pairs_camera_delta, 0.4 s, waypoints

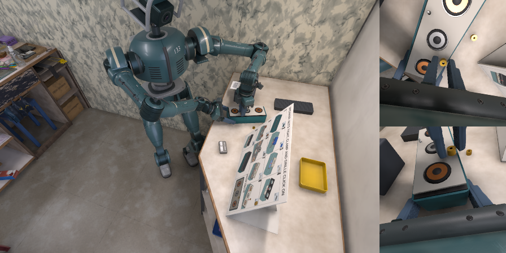R 232 -56 1131, 90 29 32, -1 74 -67, 80. L 272 -76 1069, 5 68 74, 23 71 -67, 19. Base. Camera 830, -6 -67 -74

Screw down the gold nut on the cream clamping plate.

R: position x=+0 y=+0 z=+0 rotation rx=+0.0 ry=+0.4 rz=-0.3 grip=-10 | L: position x=+0 y=+0 z=+0 rotation rx=-2.8 ry=-37.3 rz=-40.7 | base forward=+0 left=+0 turn_left=+0.0
